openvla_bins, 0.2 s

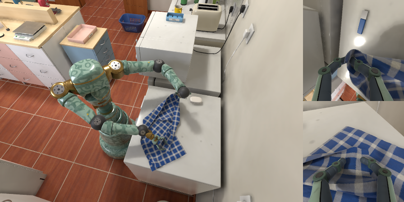R 83 271 915, 78 59 21, -44 76 -49, 22, tips 0 -17 96, 0 16 97. L 187 -45 1066, -2 3 100, -4 100 -3, 0, tips 0 -2 94, 0 -11 96. Camera 1784, -3 -56 -83

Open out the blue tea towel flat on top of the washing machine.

128 130 130 128 128 128 82 128 128 128 128 128 128 128 128 128 128 128 128 0 128 128 128 128 128 128
